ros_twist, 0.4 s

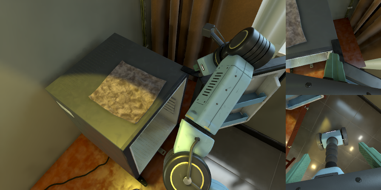R 321 -96 1320, 0 0 -100, 0 -100 0, 110. L 570 287 1320, 55 21 -81, 32 -95 -3, 0. Camera 188 505 1785, 55 -4 -83, -17 -98 -6

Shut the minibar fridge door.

right_twist: {linear: {x: 0.000, y: -0.001, z: 0.000}, angular: {x: 0.00, y: 0.00, z: 0.00}}
right_gripper: {position: 0.110}
left_twist: {linear: {x: 0.005, y: -0.238, z: -0.005}, angular: {x: -0.04, y: 0.10, z: -0.48}}
left_gripper: {position: 0.000}
